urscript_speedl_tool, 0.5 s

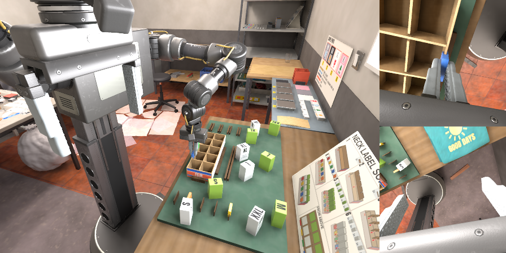R -118 135 241, 0 100 0, -52 0 -85, 110. L 11 569 731, 0 100 0, -94 0 33, 8. Base. Camera 648, -1 51 86, 100 1 0

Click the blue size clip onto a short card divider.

speedl(in_tool([0.000, 0.000, 0.000, 0.00, 0.00, 0.00]), a=5) # right
rq_move(0) # right
speedl(in_tool([0.000, 0.000, -0.004, 0.00, 0.00, 0.00]), a=5) # left
rq_move(255) # left
set_base([0.000, 0.000, 0.000])
